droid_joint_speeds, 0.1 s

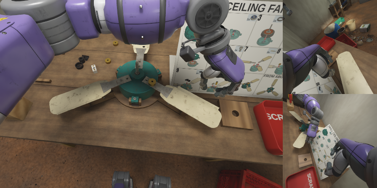R joints 96 104 -45 106 123 -80 -33, 364 -416 323, 0 0 -100, 74 67 0, 16, tips 17 25 106, 17 69 108, 6 44 74, -10 40 66. L joints 107 7 -86 94 94 -59 -26, 381 -177 129, 1 0 -100, 31 95 0, 24, tips 15 -28 123, 24 -66 125, 6 -67 124, -10 -40 65. Torso joints 407. Base. Head 6 61. Camera 159 6 469, 48 5 -88, 10 -100 0

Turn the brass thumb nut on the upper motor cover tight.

[0.00, 0.00, 0.00, 0.00, 0.00, 0.00, 0.00, 0.83, 0.000, 0.000, 0.000, 0.000, 0.000, 0.000, 0.000, 0.000, 0.000, 0.000, 0.000, 0.000, 0.10, 0.47, -0.14, 0.74, -0.91, 0.21, 1.71, 0.69, 0.000, 0.000, 0.000, 0.000, 0.000, 0.000, 0.000, 0.000, 0.000, 0.000, 0.000, 0.000, 0.000, 0.000, 0.000, 0.00, 0.00, 0.00]
